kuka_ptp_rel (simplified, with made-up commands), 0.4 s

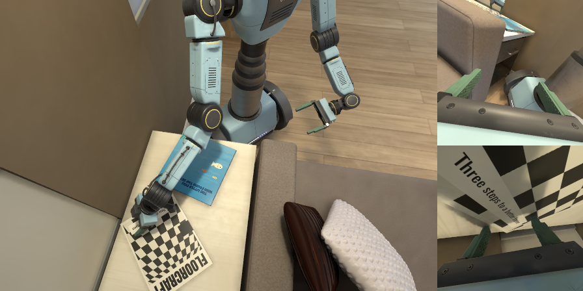R joints 34 18 77 51 -54 -45 50, 287 -761 590, -8 -63 -77, 96 -25 10, 80. L joints 15 12 -21 56 90 -90 73, 325 68 576, -30 -91 -29, -95 28 11, 110. Torso joints 179. Camera 585 -574 1505, -37 24 -90, 58 82 -2

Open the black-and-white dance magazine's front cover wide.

R: PTP_REL {A1 1.18, A2 0.64, A3 -1.13, A4 -2.10, A5 -1.94, A6 -0.25, A7 2.39}
R: GRIP(79.8)
L: PTP_REL {A1 0.05, A2 -0.01, A3 0.01, A4 -0.13, A5 0.02, A6 -0.03, A7 -0.07}
